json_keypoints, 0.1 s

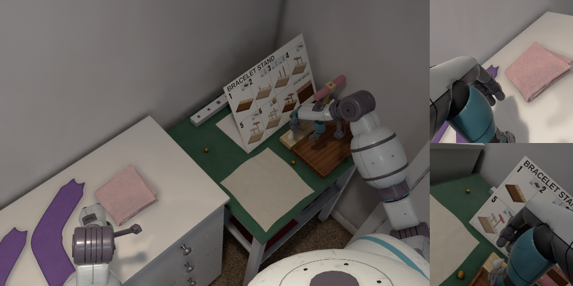R 589 -507 178, 4 0 -100, 91 41 3, 41, tips 21 27 153, 30 89 155, 5 89 155. L 560 241 265, -1 0 -100, -100 0 1, 60, tips 21 -18 153, 30 -98 154, 6 -98 154. Base. Camera 42 192 1364, 47 -28 -83, -51 -86 0
{"right": {"points": [584.9, -506.3, 297.6, 561.2, -519.3, 176.7, 617.1, -493.8, 178.7], "thumb": [21.4, 27.1, 153.2], "index": [29.7, 88.9, 154.6], "middle": [5.3, 89.1, 154.5]}, "left": {"points": [560.9, 241.4, 385.1, 520.2, 241.0, 265.3, 600.3, 241.1, 264.8], "thumb": [21.1, -17.6, 153.0], "index": [29.7, -97.9, 154.4], "middle": [6.0, -98.2, 154.2]}, "base": [0.0, 0.0, 0.000]}

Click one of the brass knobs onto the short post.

{"right": {"points": [574.4, -486.1, 247.8, 550.1, -498.5, 126.9, 606.3, -472.3, 128.9], "thumb": [21.3, 27.0, 153.2], "index": [29.7, 89.0, 154.6], "middle": [5.3, 89.2, 154.5]}, "left": {"points": [561.1, 241.1, 384.9, 520.4, 240.9, 265.1, 600.6, 241.0, 264.7], "thumb": [20.9, -17.6, 152.9], "index": [29.7, -98.0, 154.4], "middle": [6.0, -98.1, 154.0]}, "base": [0.1, -0.2, 0.000]}
